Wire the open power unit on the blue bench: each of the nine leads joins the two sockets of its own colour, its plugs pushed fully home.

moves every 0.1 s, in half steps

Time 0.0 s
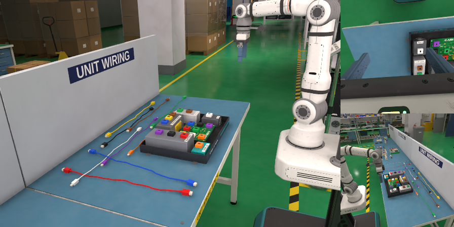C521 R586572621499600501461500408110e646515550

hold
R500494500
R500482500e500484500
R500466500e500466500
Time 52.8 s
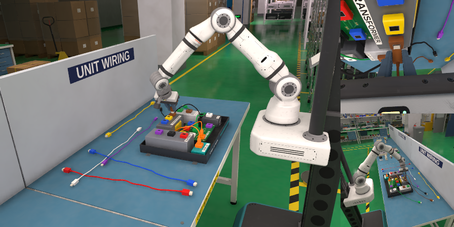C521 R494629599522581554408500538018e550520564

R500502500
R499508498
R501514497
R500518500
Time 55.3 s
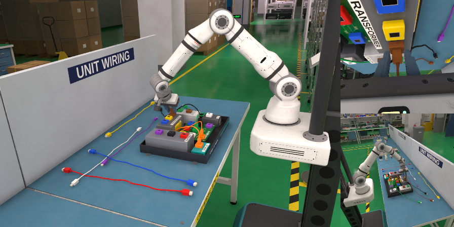C521 R494632599522581554408500538030e549521564

R499498498
R494478485498500501500
R486452465496500502508
R472436432481500508500
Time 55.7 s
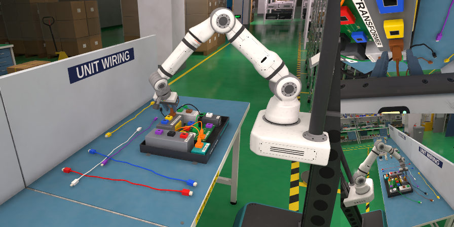C521 R493628596522582553408500538038e551519562

R460436402465500514500
R443456381450500520500
R430480371443500523500
R412506374436500524500
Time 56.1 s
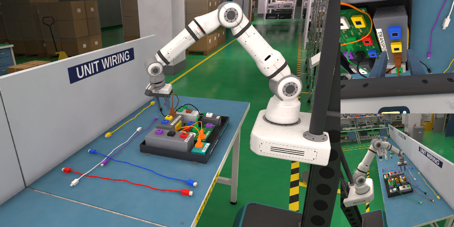C521 R482618574510596527407500538038e556515559

R397520385433500525500
R384530396431500526500
R380534402430500529500
R378534407430500529500
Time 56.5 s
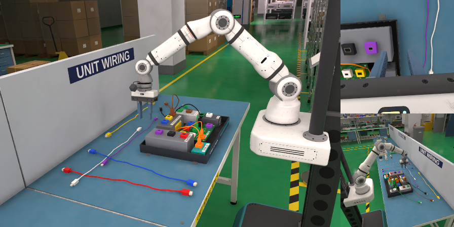C521 R461623551493598481407501537038e547523561

R378534414430500529500
R378536414433500527500
R381540415437500526500
R393550418441500524500
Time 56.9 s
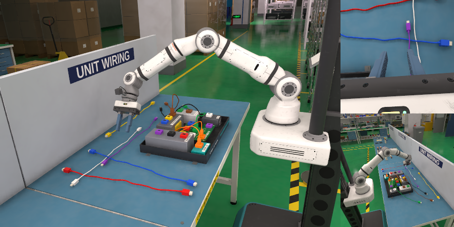C521 R437629534478577441407501536038e533543565

R408560423448500521500
R436566440465502514500
R465562456481502508500
R486542477
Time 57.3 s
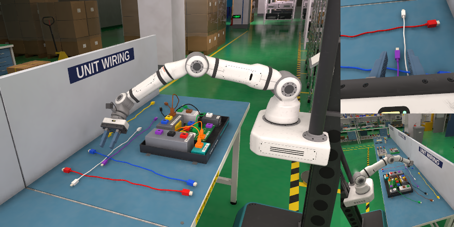C521 R423641521471557423407500536038e523566564

hold
hold
R500500500
hold
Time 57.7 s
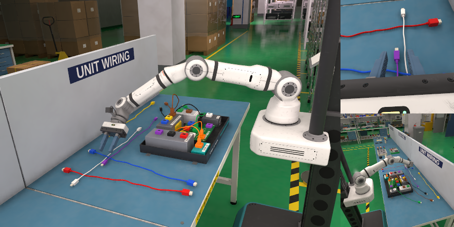C521 R422644520470557423407500536038e523569563

R500502500
hold
R502500499500500500487
R498510490
R495524478501504502500
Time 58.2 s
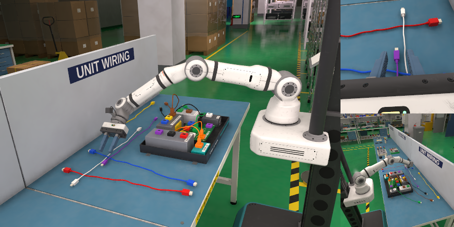C521 R422644520470557423407500536033e523570563

R495536472
R496538476
R497534486
R497526493
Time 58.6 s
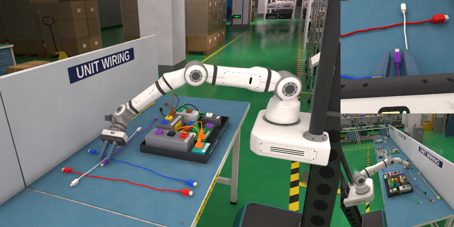C521 R421652515469557424407500538025e522575560

R499516498
hold
hold
R500502500500500500475
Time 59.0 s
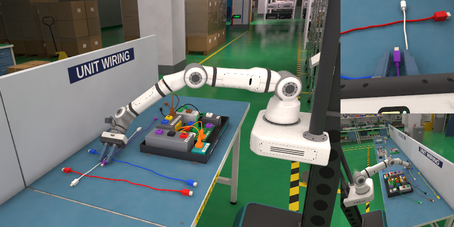C521 R421653515468556424407499538025e521576560

hold
hold
hold
hold
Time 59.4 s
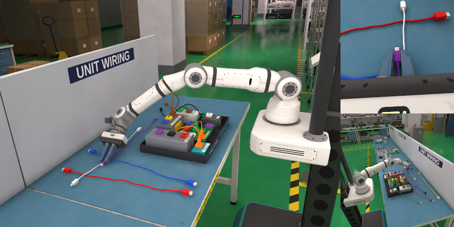C521 R421653515468556424407499538013e521576560

hold
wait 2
R508472514502500499500
R519442531506500498500
R544414549520500492500
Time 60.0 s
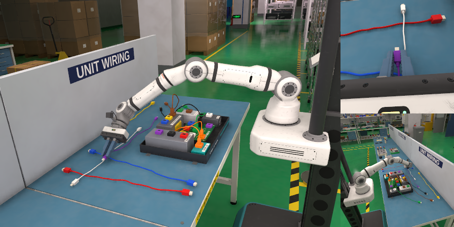C521 R422648518468557425408499538013e523570561

R572414555539500484500
R596418554552500479500
R613428553559500476500
R622436554564500472500
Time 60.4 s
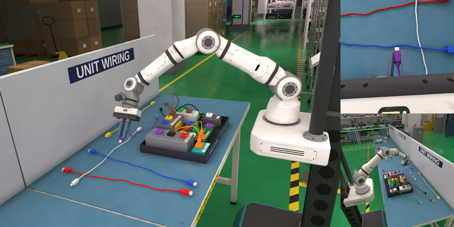C521 R443631530478584451408499539013e534540560

R625440552566498471500
R628444554568498470500
R631448557570500469500
R635452559570502471500
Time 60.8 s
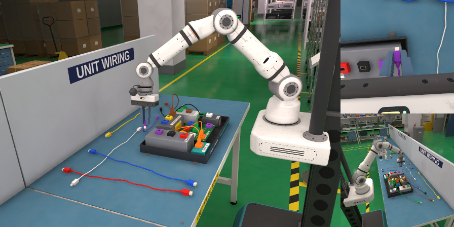C521 R468621541497600493408500538013e550520554

R635458561570500471500
R636466563567500473500
R636474563562500472500
R638484562557502475500
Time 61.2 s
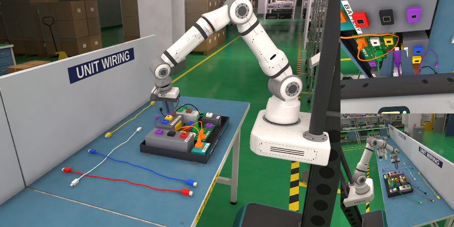C521 R496615553515592536408500538013e562511548

R638492562548502480500
R633502562531500487500
R627512563
R619530568
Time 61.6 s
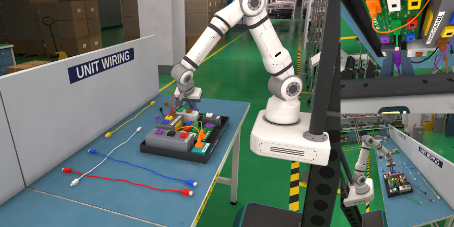C521 R522616565521583552408499538013e573504549

R606548573
R583570572
R561584566
R540582551
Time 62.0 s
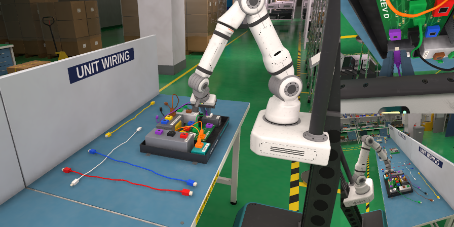C521 R538631579522583552408500539013e574503554

R523566534
R509538518
R502514506
hold
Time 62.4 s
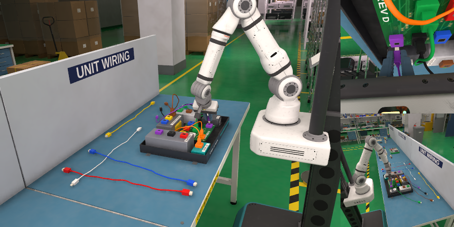C521 R539638583522583552408500539013e568506556

hold
hold
hold
hold
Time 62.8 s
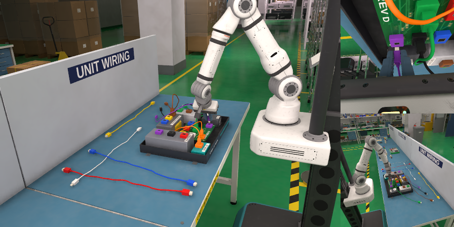C521 R539638583522583552408500539013e568506556

hold
hold
hold
hold
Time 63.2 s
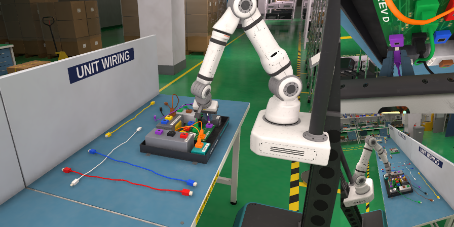C521 R539638583522583552408500539013e568506556

hold
R499506498
R497510497
R497514497
R499512498
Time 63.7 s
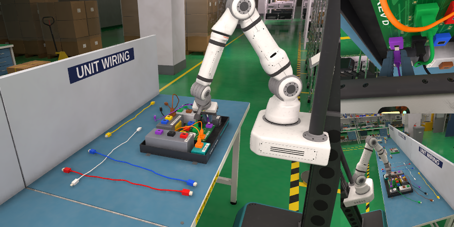C521 R539639582522583552408500539013e566507555

R503508501
R502504504
R502502506
hold
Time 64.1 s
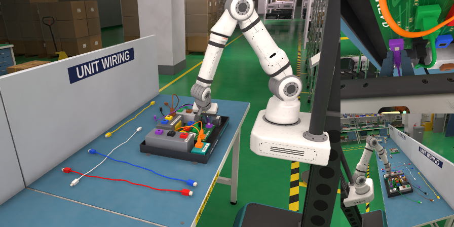C521 R539641583522583552408500539013e565508555

R501502502
R498502501
R499502498
R501502497
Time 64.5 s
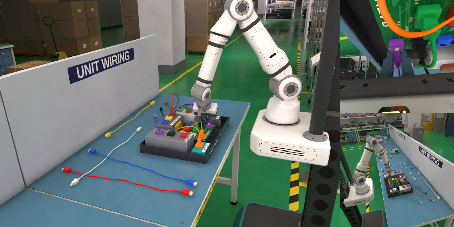C521 R539641583522582552408500539013e565508555

R501508497
R499512498
hold
hold
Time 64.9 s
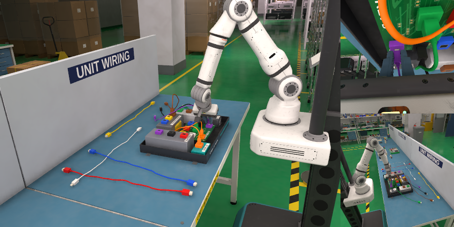C521 R539642583522582553408500539013e563509555

hold
R499514498
R499522498
hold
hold
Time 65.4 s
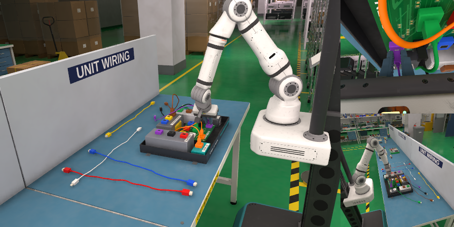C521 R539642583522582554408499539013e563509555

R499514498
R499508498
R499506498
hold
hold
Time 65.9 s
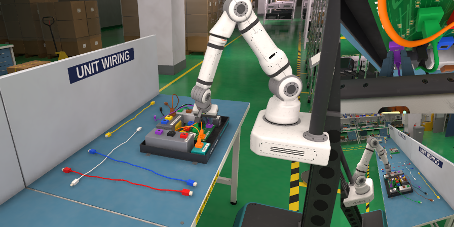C521 R539642583522582553408499539013e563509555

R498516496
R498522496
R498524496
R498522496
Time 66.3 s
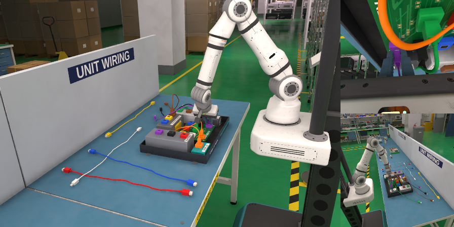C521 R539643583522581554408499539013e562510555

R498514496
R498506496
hold
R498504496
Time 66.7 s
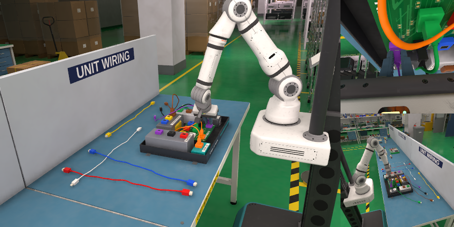C521 R539643583522582553408499539013e563509555

hold
hold
R499514498493500505500
R499520498490500508500
R499520498490500508500
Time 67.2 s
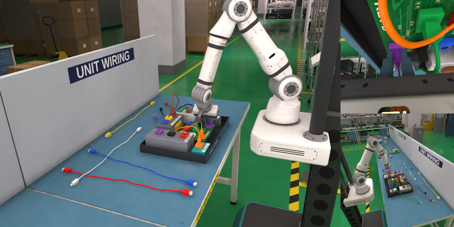C521 R539643583520583552408498539013e563509556

R499516498
R498508496
R498502496
R498500496
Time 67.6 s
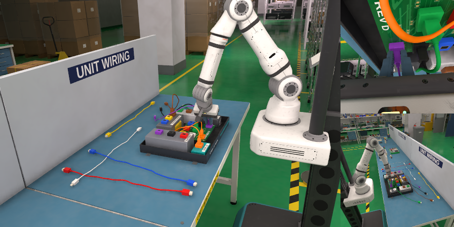C521 R539643583519584550408497539013e564508556

hold
hold
R500500500500500500500
hold
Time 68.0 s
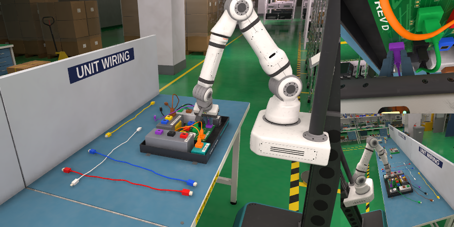C521 R539643583519585550408497539013e565508556

hold
hold
R500500500500500500517
hold
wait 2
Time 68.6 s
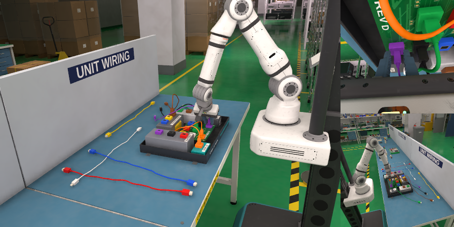C521 R539643583519585550408497539028e565508556

hold
hold
R497490493
R493464477
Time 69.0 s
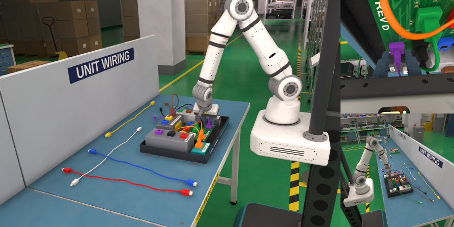C521 R539642582519585550408498539030e565508556

R492432464500504500500
R505402459500508500500
R516386465500512500507
R520378479499514498500
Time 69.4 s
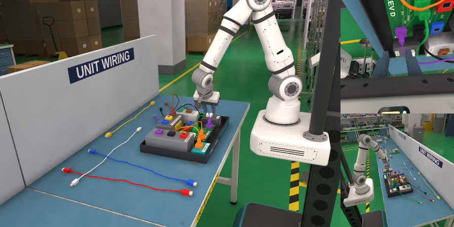C521 R540622575521585548410497544036e581499554

R497390493499516498508
R445422507499516498500
R396458515496518500510
R367486518487518505500
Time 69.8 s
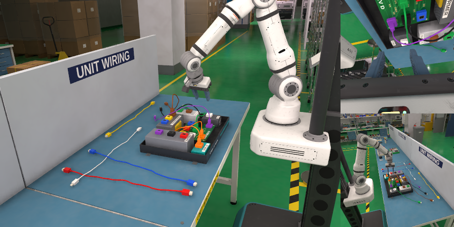C521 R528608576527586543416499554049e586497556

R362500516476518514513
R363506513464516523500
R359510510458516528514
R355516510453516532500
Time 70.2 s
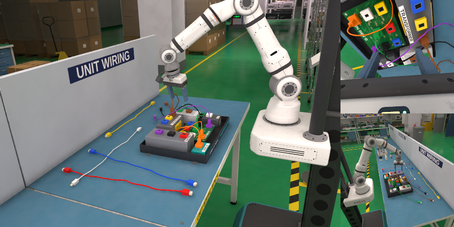C521 R500609578516597517423502563072e572504562

R354522508450516536513
R356530507449516540500
R359536508450514542505
R361546509451510544500
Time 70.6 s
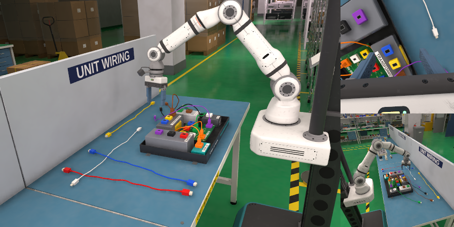C521 R471614579490598482428505569085e559513572

R365552508451508544500
R367560509451506544500
R372562509453504543500
R375566510457502542500
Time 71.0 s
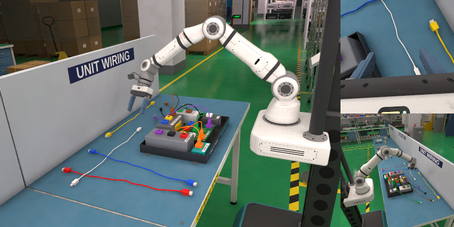C521 R445625581463580453428508569085e545529583

R379568506460502540500
R389572502463502537500
R402570499471502529500
R428564497483500518500
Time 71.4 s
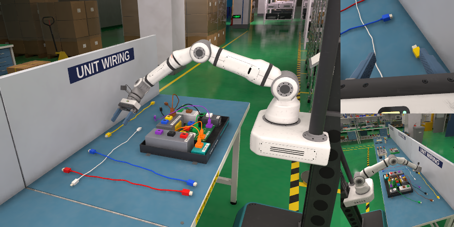C521 R424638581448558437426507567085e532555591

R454550493492500507500
R480528493
hold
R501500502
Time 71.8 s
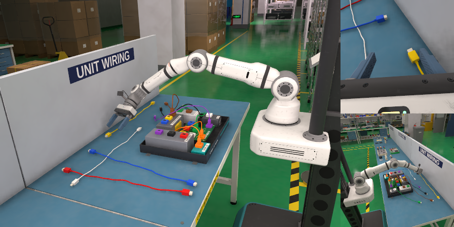C521 R420643580447556436426507567085e528567591

hold
hold
hold
R493520505
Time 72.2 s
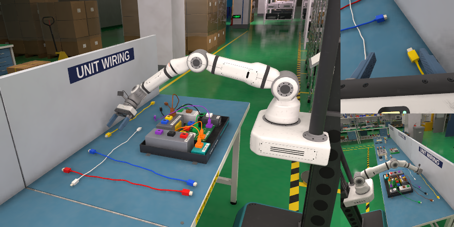C521 R420643580447556436426507567085e529567592

R486540508
R486550508
R493536505
R499518503
